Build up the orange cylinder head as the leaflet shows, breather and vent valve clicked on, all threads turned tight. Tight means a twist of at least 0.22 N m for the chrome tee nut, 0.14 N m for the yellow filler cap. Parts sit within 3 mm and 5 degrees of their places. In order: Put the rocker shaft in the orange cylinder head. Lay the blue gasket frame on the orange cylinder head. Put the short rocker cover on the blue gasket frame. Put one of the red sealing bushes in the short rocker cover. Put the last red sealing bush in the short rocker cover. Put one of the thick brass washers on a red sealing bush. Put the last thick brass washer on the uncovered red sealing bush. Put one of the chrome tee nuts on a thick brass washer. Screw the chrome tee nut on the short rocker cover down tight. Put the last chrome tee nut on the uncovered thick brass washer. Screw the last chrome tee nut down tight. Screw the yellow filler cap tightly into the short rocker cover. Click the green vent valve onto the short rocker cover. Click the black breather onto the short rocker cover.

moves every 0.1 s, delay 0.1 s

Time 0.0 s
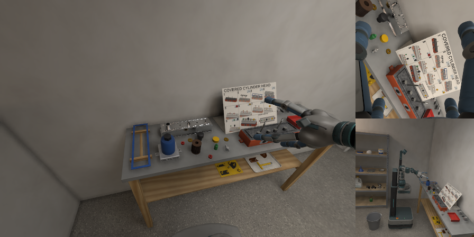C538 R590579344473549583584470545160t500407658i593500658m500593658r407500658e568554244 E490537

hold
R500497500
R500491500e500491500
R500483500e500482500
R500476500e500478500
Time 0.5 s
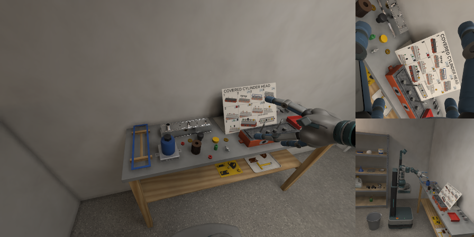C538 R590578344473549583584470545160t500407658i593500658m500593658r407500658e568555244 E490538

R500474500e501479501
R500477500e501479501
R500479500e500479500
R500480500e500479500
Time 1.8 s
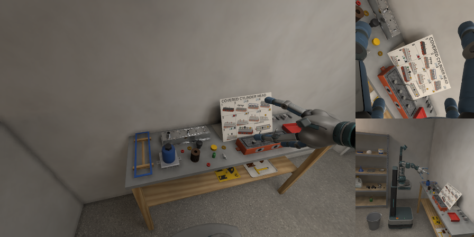C538 R590579344473549583584470545160t500407658i593500658m500593658r407500658e568554244 E490537

B500500483
B500500473
B500500464
B500500456
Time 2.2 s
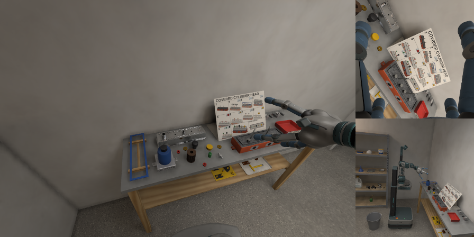C538 R590579344473549583584470545160t500407658i593500658m500593658r407500658e568554245 E490537

R501500500 B500500449
B500500442
B500500436
B500500431
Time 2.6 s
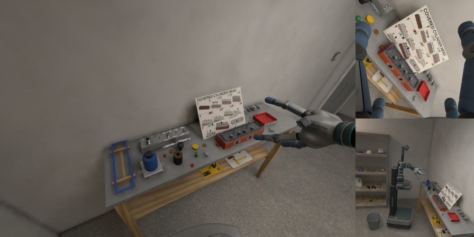C538 R590579344473549583584470545160t500407658i593500658m500593658r407500658e568554245 E490537

B500500427
B500500424
B500500422
B500500420
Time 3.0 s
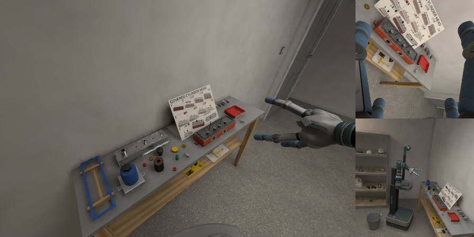C538 R590579344473549583584470545160t500407658i593500658m500593658r407500658e568554245 E490537

B500500420
B500500422
B500500425
B500500428
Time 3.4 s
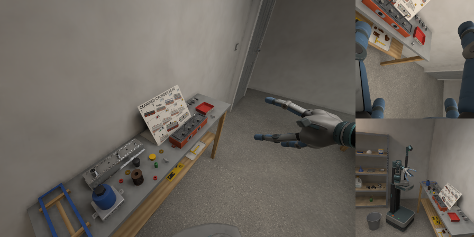C538 R590579344473549583584470545160t500407658i593500658m500593658r407500658e568554245 E490537

B500500432
B500500438
B500500444
B500500451
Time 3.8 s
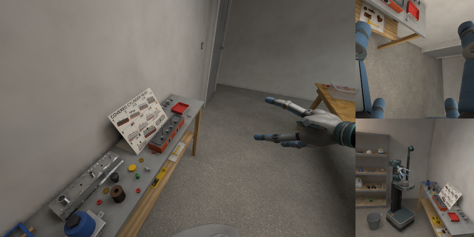C538 R590579344473549583584470545160t500407658i593500658m500593658r407500658e568554245 E490537

B500500459
B500500468
B500500477
R499500500 B500500486
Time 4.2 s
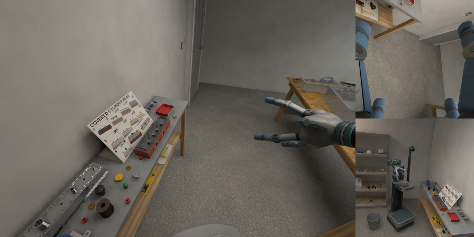C538 R590579344473549583584470545160t500407658i593500658m500593658r407500658e568554245 E490537

B501500494
R499500501 B507500493
B519500484
B532499471
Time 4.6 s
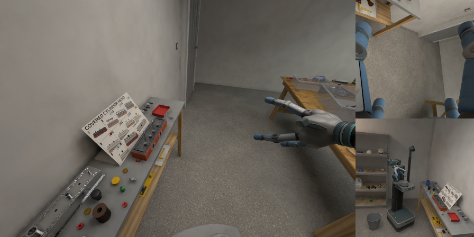C538 R590579344473549583584470545160t500407658i593500658m500593658r407500658e568554244 E490538

R500501502 B544498460
B552498453
R501500501 B558497450
B560497448
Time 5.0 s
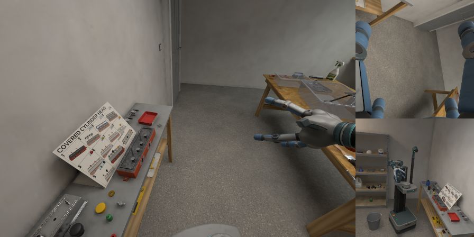C538 R590579344473549583584470545160t500407658i593500658m500593658r407500658e569554242 E490537

B558497449
B554498454
B547498460
B537499468
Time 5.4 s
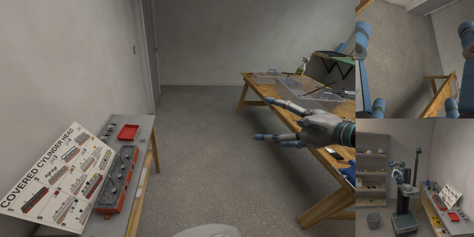C538 R590579344473549583584470545160t500407658i593500658m500593658r407500658e569554242 E490537

B524499479
R500499498 B511500491
B504500503
B505500513
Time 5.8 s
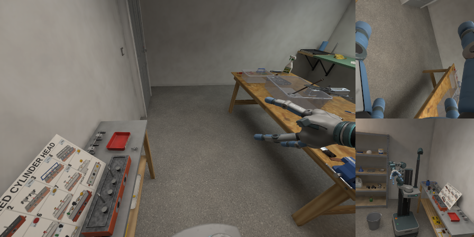C538 R590579344473549583584470545160t500407658i593500658m500593658r407500658e568554244 E490537

B509500524
R499501503 B514500534
B519500543
R499500501 B523501552
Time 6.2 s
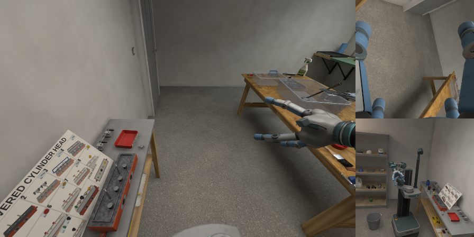C538 R590579344473549583584470545160t500407658i593500658m500593658r407500658e568554243 E490537

R499500501 B526501560
B529502566
R499500500 B531502571
B533502575
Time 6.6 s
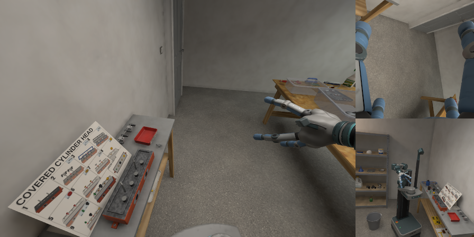C538 R590579344473549583584470545160t500407658i593500658m500593658r407500658e568554242 E490537

B534502577
B535503580
B535503580
B534503576
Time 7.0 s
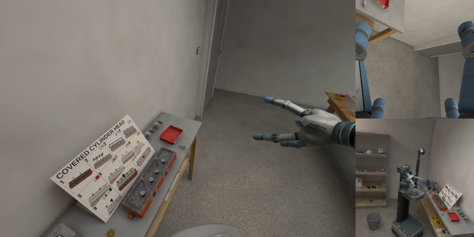C538 R590579344473549583584470545160t500407658i593500658m500593658r407500658e568554241 E490537

B532503572
B530502568
B528502562
B526502555
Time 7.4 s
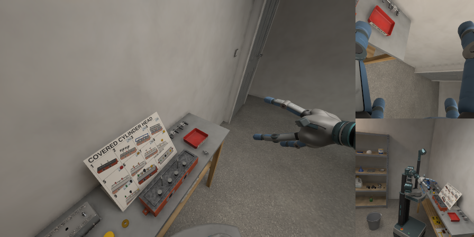C538 R590579344473549583584470545160t500407658i593500658m500593658r407500658e568554242 E490537

B522502548
B518501538
B513501529
R501500499 B509501520
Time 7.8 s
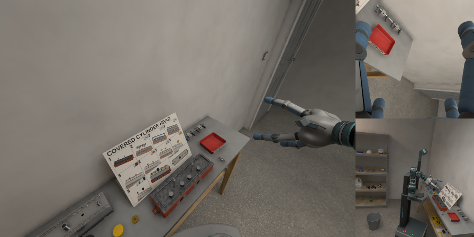C538 R590579344473549583584470545160t500407658i593500658m500593658r407500658e568554243 E490537

B504501510
hold
hold
hold
